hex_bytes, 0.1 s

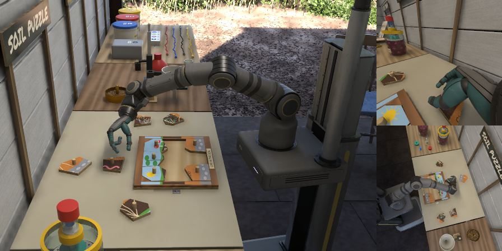R -192 701 1168, 31 74 -59, -89 0 -46, 15, tips 13 20 104, 13 58 105, 6 36 62. Base. Camera 1630, 1 46 89, 100 -3 0

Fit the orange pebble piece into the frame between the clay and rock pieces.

7978D47AE6D3818951D09800800800800800800800800800800800800
